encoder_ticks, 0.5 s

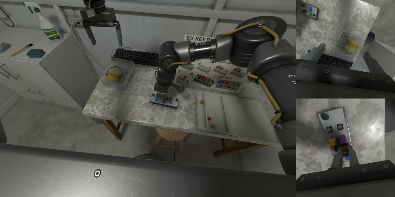R joints 95 3 -112 93 -68 4 98, 493 -34 58, 0 0 -100, -99 15 0, 17. L joints 129 18 -127 80 -75 40 145, 588 235 325, 0 0 -100, 0 100 0, 110. Torso joints 669. Base. Camera 121 7 603, 56 5 -83, 10 -100 0
3132,2080,776,3102,1272,2099,3168,17,3513,2256,608,2960,1196,2499,3700,110,669,0,0,2048

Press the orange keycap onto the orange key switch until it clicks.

3112,2076,766,3082,1281,2087,3152,0,3510,2251,604,2949,1196,2503,3693,110,669,0,0,2048
